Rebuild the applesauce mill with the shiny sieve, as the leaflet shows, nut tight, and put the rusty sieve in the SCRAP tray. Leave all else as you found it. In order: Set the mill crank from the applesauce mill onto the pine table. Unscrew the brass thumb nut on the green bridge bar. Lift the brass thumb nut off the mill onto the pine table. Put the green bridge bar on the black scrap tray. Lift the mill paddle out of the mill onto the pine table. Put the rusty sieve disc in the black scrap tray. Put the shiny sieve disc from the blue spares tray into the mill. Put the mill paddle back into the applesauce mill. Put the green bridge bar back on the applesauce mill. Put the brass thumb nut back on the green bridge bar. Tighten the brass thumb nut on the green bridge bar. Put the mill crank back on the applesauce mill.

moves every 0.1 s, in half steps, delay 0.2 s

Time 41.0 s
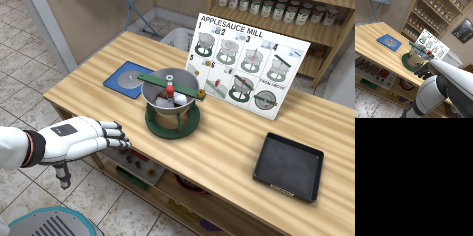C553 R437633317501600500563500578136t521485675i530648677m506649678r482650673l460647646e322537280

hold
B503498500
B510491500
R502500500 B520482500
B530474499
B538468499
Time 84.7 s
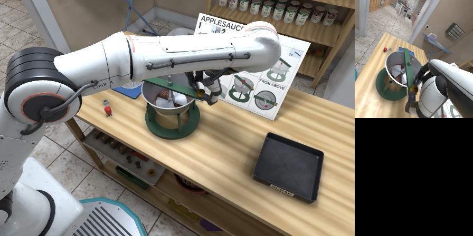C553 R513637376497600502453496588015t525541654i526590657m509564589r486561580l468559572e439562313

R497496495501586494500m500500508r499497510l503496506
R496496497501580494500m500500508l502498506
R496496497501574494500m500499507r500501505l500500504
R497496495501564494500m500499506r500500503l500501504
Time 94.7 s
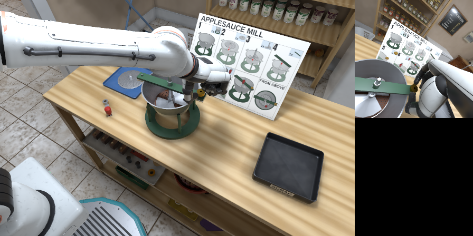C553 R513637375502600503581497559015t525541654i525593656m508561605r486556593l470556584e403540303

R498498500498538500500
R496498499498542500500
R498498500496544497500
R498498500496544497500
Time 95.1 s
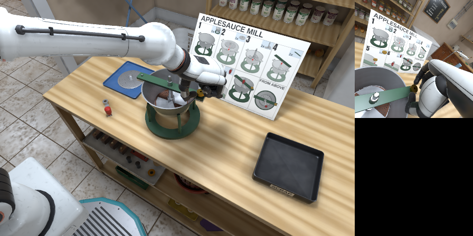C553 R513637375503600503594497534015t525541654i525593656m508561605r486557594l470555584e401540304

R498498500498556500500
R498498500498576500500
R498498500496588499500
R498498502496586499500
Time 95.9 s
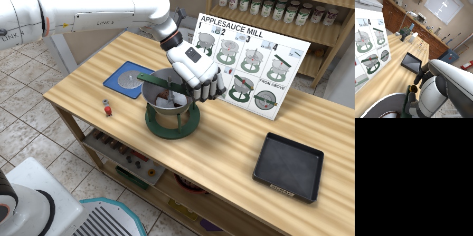C553 R512637375504600499577497436015t525541654i525593656m508561605r486557594l470555584e411548321

R498502500498574502500
R498504500497564504500
R498504500497558504500
R498504500500548502500
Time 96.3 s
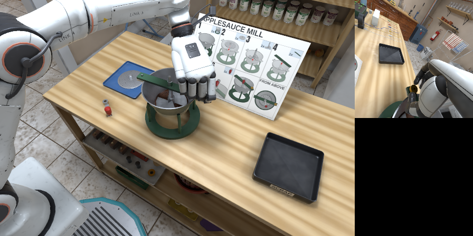C553 R512637375502600497528496404015t525541654i525593656m508561605r486557594l470555584e424561335

R498504500500526502500
R498502498500508502500
hold
hold
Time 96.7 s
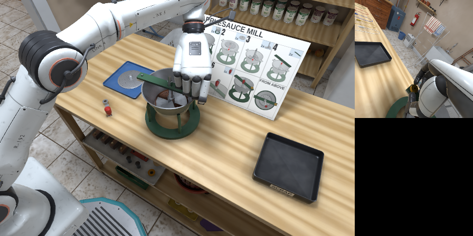C553 R512637375500600496495496400015t525541654i525593656m508561605r486557594l470555584e433573340

hold
R498498500500496500500t500501500i500498500
R498498500500492500500t499507500i500493500
R498498498500490500500t499501500i500499499
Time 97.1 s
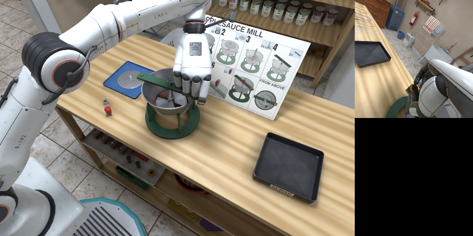C553 R512638375500600496495496400015t525541654i525593656m508561605r486557594l470555584e433573341

R498498498500490500500t500505499i501495498m500500498r500501498l500500498
R498498498500488500500t501509497i502491496m500500496r500500496l501500496
R498498498502486500500t502513495i502488495m500500495r500500496
R498496498502480498500m500500495r500500496l501501496
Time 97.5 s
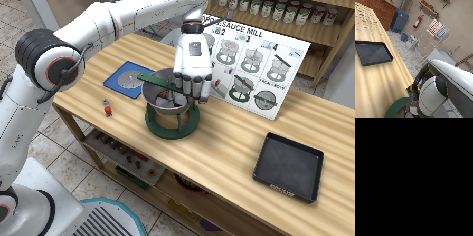C553 R512638375500600496501496400010t524544654i525590656m509561604r486557593l470556584e432571340

R501496496500472498500t501512495i502489495m501500496r500500496l501501496
R501496496500456500500m501500496r500500496
R501496496500438500500i502488495m500500496r499501496l500501497
R501496496500428498500m500500496r499501496l500501497
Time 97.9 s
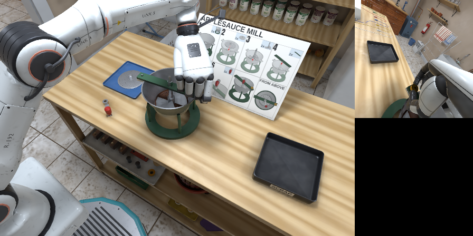C553 R512638375500600496521496402006t525547653i526587655m509561597r486557587l470557578e427566337

R501496496502422498500m500500496r500501496l500501497
R503496496502420498500
R503496496502422498500m500501497r500502497l500501498
R503496496502422498500
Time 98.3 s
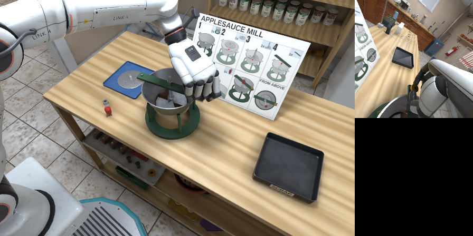C553 R512638375502600497569496428006t525546653i525587655m509561592r486558582l470558574e416552327

R502496498502422498500t502513495m500502498r499502498l500501499
R502496498502422500500
R502496498502424500500
R502498498502434498500
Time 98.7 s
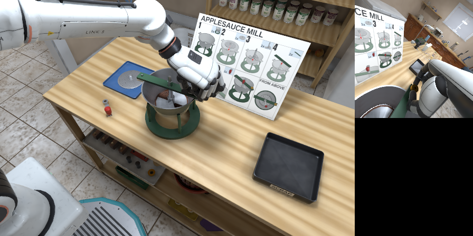C553 R513638375503600498598497479007t524546653i525586655m509563589r486560580l469559573e405543313

R500498500504450499500
R500498500504458501500
R500498500502460500500
R500498500502462500500
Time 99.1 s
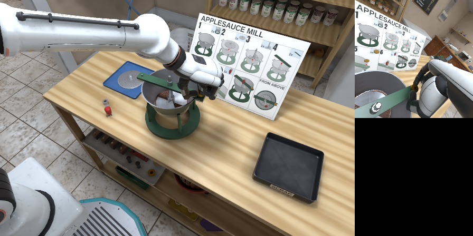C553 R513638375503600500597497525007t525546654i525587655m509564589r486560580l469559572e401540305

R500498500502462500500
R500498500502464500500
R500498500502464500500
R500498500502462500500
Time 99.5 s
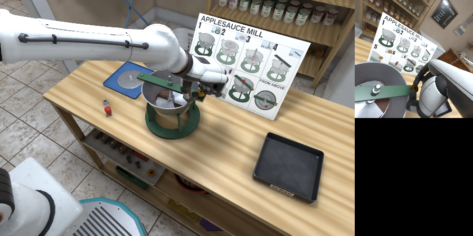C553 R513638375503600501585497552007t525546654i525586655m509564589r486560580l469559572e401540303

R500498500502460500500
R500498500502458502500
R500498502502458502500
R500498502502452500500
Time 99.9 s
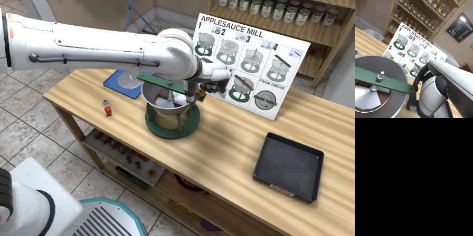C553 R513638375503600502566496575008t525546654i525586655m509564589r486560580l469559572e405541303

R500498502502444500500
R500500502500438502500
R500500502499430504500
R498498502499424504500
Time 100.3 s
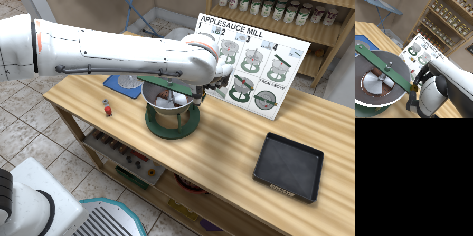C553 R514637375503600504532496595008t525546654i526586655m509564589r486560580l469559572e413544304

R498500502499422504500
R498500502499422504500
R496500501499424504500
R496500501497424504500
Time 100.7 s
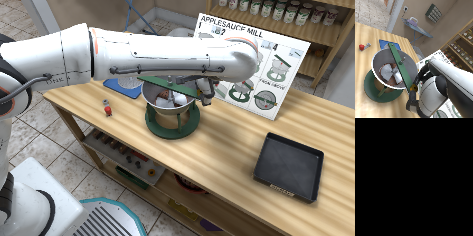C553 R514637376501600504475496597008t525546654i526586655m509564589r486560580l469559572e429553308

R496500501497430506500
R496500501497438506500
R496500499495460503500
R496500499
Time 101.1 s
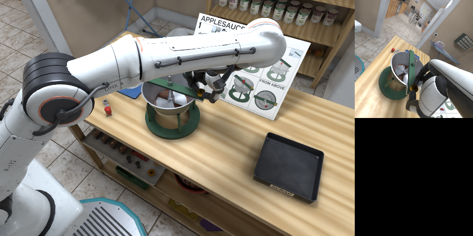C553 R513637376498600505428495569007t526546654i526586655m509564589r486560580l469559572e444568316

R496500499495498503500
hold
hold
R496498497498504500500t499511496i501490496r500501499
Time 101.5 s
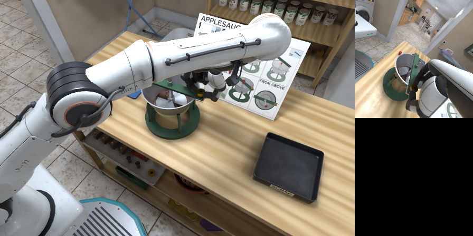C553 R513637377497600503420495560007t526546654i526586655m509564589r486560580l469559572e449576319

R496498497498508500500t500505498i501496498r500501500
R498498498500512500500t501500500i501500500r500499500
R498498500500518500500t501499500i500501500r500499500
R498496498500536500500t501498500i500501500
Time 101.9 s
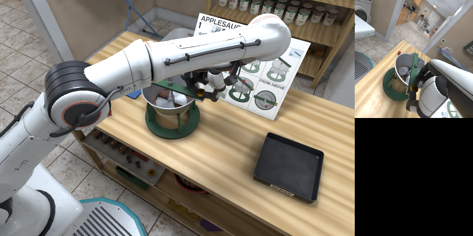C553 R513637376497600503423496563008t525546654i525587656m509564589r486560580l469559572e449575319

R499496496500556498500t500498500i499502500
R499496496500568498500t501498500i500503500
R499494496500576498500t500498499
R499494496503582496500
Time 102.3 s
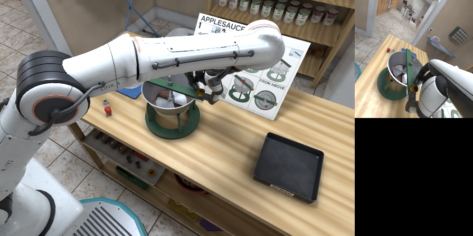C553 R513637376497600502446496584013t526543654i525590656m509564589r486559580l469559572e443566315

R497494495503586494500t499499500m500499505r500499502l501498503
R497496495501586494500i499501500m500499508r500499505l500499505
R497496495501578494500t499500501m500499508r500498510l501496506
R496496497501574494500m499500509l501498507
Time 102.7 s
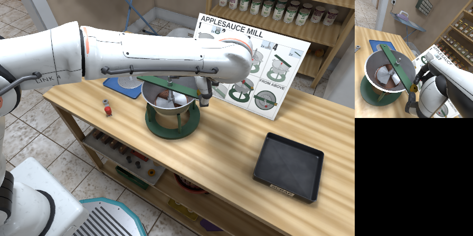C553 R514637376498600503506497600015t525541654i525591656m509563592r486559581l469558574e426551307

R496496497501562494500m499500508r500499506l501499506
R496496497499552496500m500500506r500500503
R496496497499546496500r500500503l500500503
R496496499499544496500
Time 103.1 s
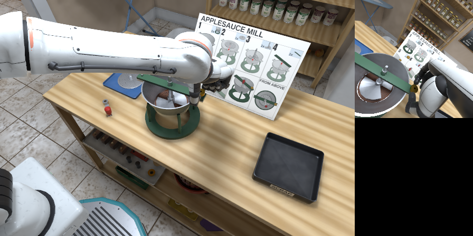C553 R514637375500600504555497584015t525541654i524592656m509562603r486557591l470556582e411543304

R496496497498540498500m500500501
R498498498498538498500
R498498500498538498500
R496498499498538498500
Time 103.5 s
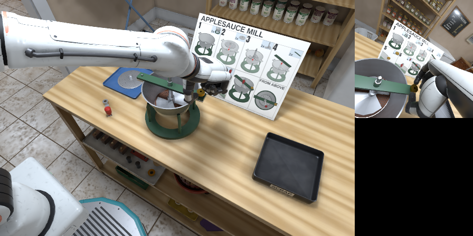C553 R513637375502600503578497562015t525541655i524592656m509562605r486557593l469555585e404541303

R498496500498536498500
R498496500498538498500
R498498500498542498500
R498498500496542497500
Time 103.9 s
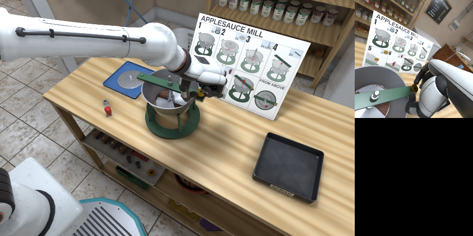C553 R513637375502600503593497537015t525541655i524592656m509562605r486557593l469555585e401540303

R498498500496546499500
R498496500498560500500
R498498498498576500500
R498498500496586497500
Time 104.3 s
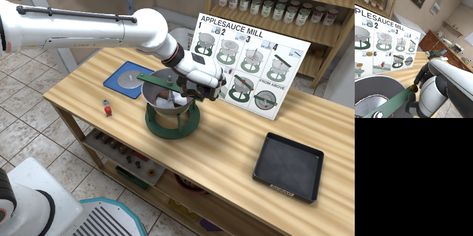C553 R513637375503600501600497502015t525541655i524592656m509562605r486557593l469555585e401541306

R498498502496590499500
R498498502496586499500
R498500500496582501500
R498502502496582501500
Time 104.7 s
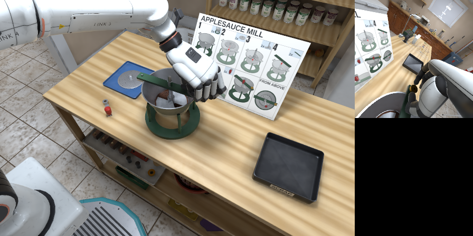C553 R512637375503600500581497442015t525541655i524592656m509562605r486557593l469555585e408545318

R498502500498578502500
R498504500498572502500
R498502498497566504500
R498504500497560504500
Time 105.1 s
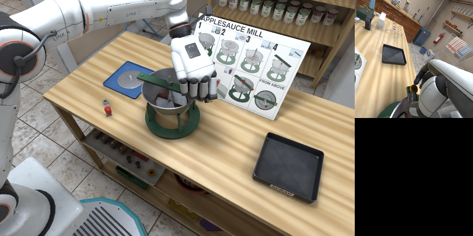C553 R512637375503600497534496406015t525541655i524592656m509562605r486557593l469555585e421557332

R498504500500546502500
R498504500500524502500
hold
hold
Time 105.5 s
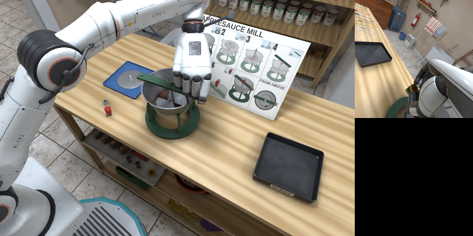C553 R512637375500600496495496400015t525541655i524592656m509562605r486557593l469555585e432572340

hold
hold
R498498498502496500500t500505500i501496500
R498498498502492500500i501491501
R498498498500490498500i500496500
